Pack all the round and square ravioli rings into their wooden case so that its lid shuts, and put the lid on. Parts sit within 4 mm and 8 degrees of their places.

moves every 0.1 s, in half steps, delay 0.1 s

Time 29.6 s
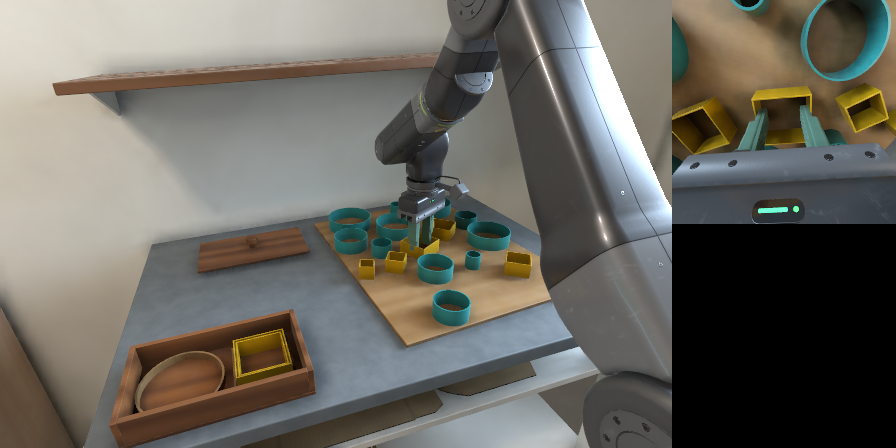C525 R541603437500600500428500430038e545486364

R498450493
R493442490
R479458475500504500500
R460480456498508499500
R442492437498510499500
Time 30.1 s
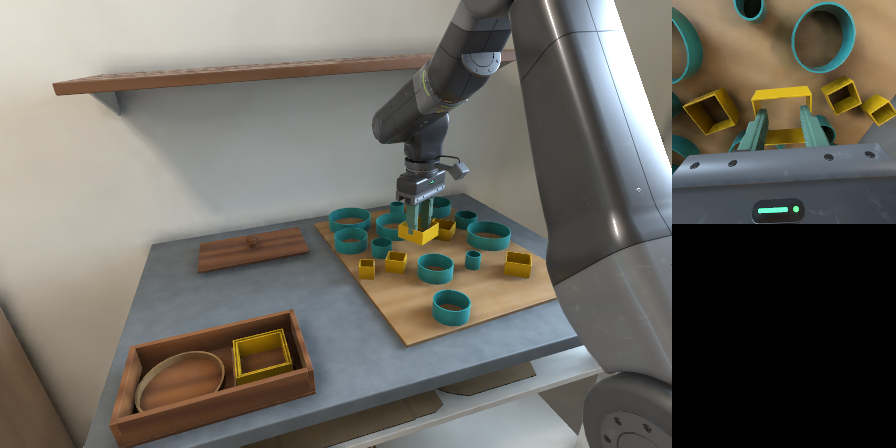C525 R538592433500600500427500432038e544480356

R431496425500512500500
R428498419500514500500
R428500419500514500500
R428500419500514500500
R429498421500514500500
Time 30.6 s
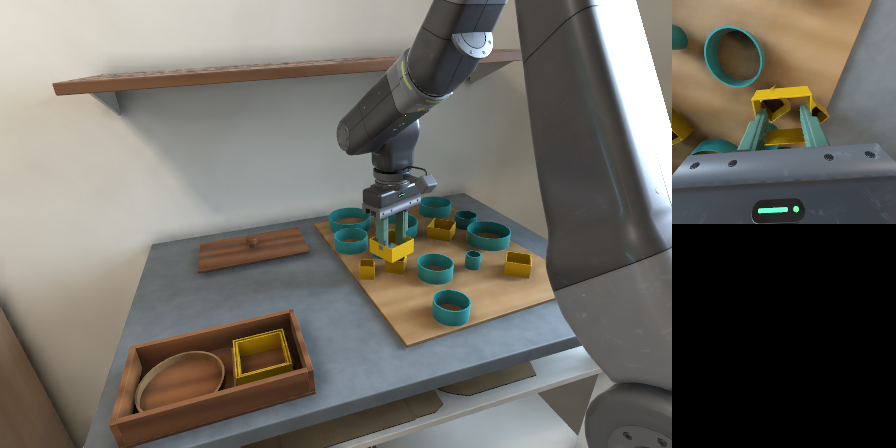C525 R519591413501600500419501441038e538474342

R429498421499514502500
R429498421499512502500
R428498419499512502500
R428498419500514500500
R429498421500514500500
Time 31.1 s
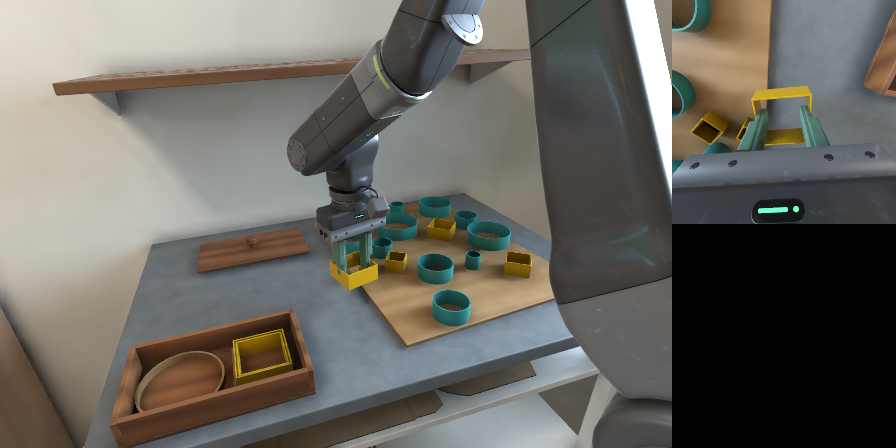C525 R498591392501600500412500452038e531471330

R430498419499514502500
R429500421499514502500
R429500421499514502500
R429500421499512502500
R431498422499512502500
